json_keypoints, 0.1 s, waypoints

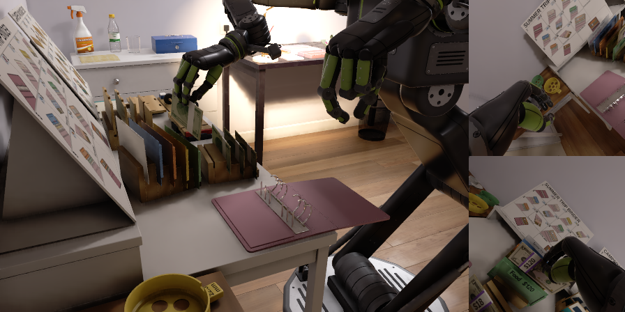R 521 -15 181, 46 8 -89, 79 42 44, 0, tips 17 47 122, 21 59 127, 3 57 126, -10 40 66, -21 39 59. L 366 373 265, 0 0 -100, -100 0 0, 11, tips 15 -34 124, 24 -60 125, 6 -61 125, -10 -40 66, -22 -39 59. Base. Camera 633 809 418, -23 -88 -41, -97 25 0
{"right": {"points": [466.0, -24.2, 287.5, 512.8, -19.2, 176.6, 528.7, -10.8, 185.5], "thumb": [16.7, 46.6, 121.9], "index": [20.7, 59.4, 126.6], "middle": [3.2, 57.5, 125.8], "ring": [-10.0, 40.0, 66.2], "little": [-21.0, 38.9, 59.3]}, "left": {"points": [365.8, 373.4, 384.8, 349.8, 372.9, 264.9, 381.3, 372.9, 264.8], "thumb": [15.1, -33.9, 124.0], "index": [23.6, -60.0, 125.2], "middle": [6.5, -60.7, 125.0], "ring": [-10.2, -40.1, 66.4], "little": [-21.8, -38.8, 59.4]}, "base": [0.0, 0.0, 0.000]}

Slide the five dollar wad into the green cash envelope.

{"right": {"points": [462.6, -20.6, 287.1, 509.4, -15.4, 176.3, 525.2, -7.0, 185.2], "thumb": [19.0, 61.7, 114.6], "index": [20.4, 50.5, 123.4], "middle": [3.7, 52.2, 123.6], "ring": [-10.2, 39.9, 65.8], "little": [-20.6, 38.9, 59.1]}, "left": {"points": [365.8, 372.1, 385.3, 350.4, 371.8, 265.3, 380.9, 371.8, 265.3], "thumb": [15.1, -33.8, 124.0], "index": [23.5, -60.1, 125.2], "middle": [6.5, -60.2, 125.0], "ring": [-10.3, -40.2, 65.8], "little": [-21.3, -38.8, 60.7]}, "base": [3.7, -10.1, 0.011]}
